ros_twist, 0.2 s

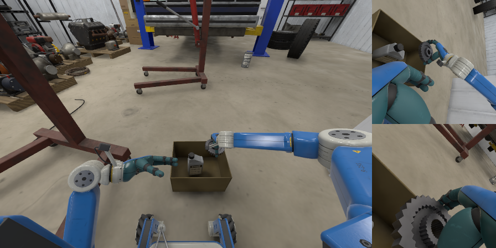R 602 -175 259, 2 -5 -100, 100 1 2, 96, tips 16 -15 121, 22 113 119, 4 112 123. L 340 57 499, -23 -97 12, -72 25 64, 96, tips 15 12 123, 21 -106 124, 4 -106 125. Base. Head 0 42. Camera 137 -1 870, 74 0 -67, 0 -100 0

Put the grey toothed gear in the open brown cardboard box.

right_twist: {linear: {x: -0.005, y: -0.010, z: -0.074}, angular: {x: 0.00, y: 0.00, z: 0.00}}
right_gripper: {position: 0.096}
right_thumb: {thumb_x: 0.000, thumb_y: 0.000, thumb_z: 0.000}
right_index: {index_x: 0.000, index_y: 0.000, index_z: 0.000}
right_middle: {middle_x: 0.000, middle_y: 0.000, middle_z: 0.000}
left_twist: {linear: {x: 0.000, y: 0.000, z: 0.000}, angular: {x: 0.00, y: 0.00, z: 0.00}}
left_gripper: {position: 0.096}
left_thumb: {thumb_x: 0.000, thumb_y: 0.000, thumb_z: 0.000}
left_index: {index_x: 0.000, index_y: 0.000, index_z: 0.000}
left_middle: {middle_x: 0.000, middle_y: 0.000, middle_z: 0.000}
cmd_vel: {linear: {x: 0.000, y: 0.000}, angular: {z: 0.00}}
head: {pan: 0.00, tilt: 0.00}
